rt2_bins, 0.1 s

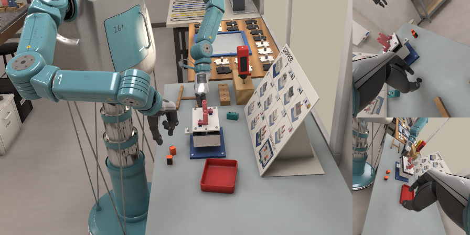R 467 -319 1017, 0 1 -100, 5 100 1, 19, tips 15 23 124, 15 70 125, 7 44 74. L 334 116 842, 1 0 -100, -50 87 0, 15, tips 15 -26 124, 15 -68 125, 6 -44 74. Base. Camera 999 -1039 1599, -48 71 -51, 85 52 -9

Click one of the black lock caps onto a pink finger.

0 128 128 128 128 128 128 205 128 128 128 128 128 128 128 128 128 128 128 127 128 128 128 214 128 128 128 128 128 128 128 128 128 128 128 128
